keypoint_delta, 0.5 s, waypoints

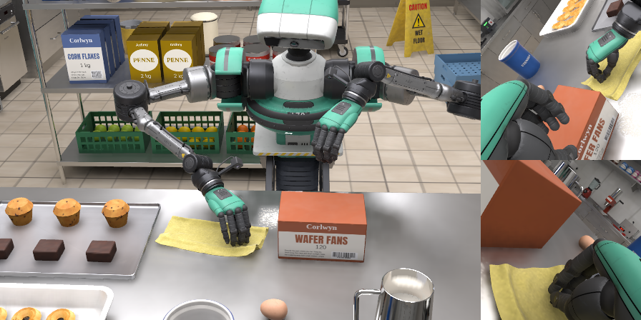R -26 855 1155, 22 91 -34, 51 -41 -76, 0, tips 15 44 124, 21 52 126, 4 49 125, -13 47 121, -27 49 109. L 185 675 1242, -11 99 -9, 73 14 67, 26, tips 15 -26 124, 21 -67 125, 4 -68 125, -13 -68 122, -27 -70 109. Camera 872, -2 48 88, 100 4 0

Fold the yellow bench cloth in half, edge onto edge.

R502500497487511519517486475t500478501i500514500m499518500r501521500l499518500 L500500500496499497503500503t500500500i500500500m500500500r500501500l500500500
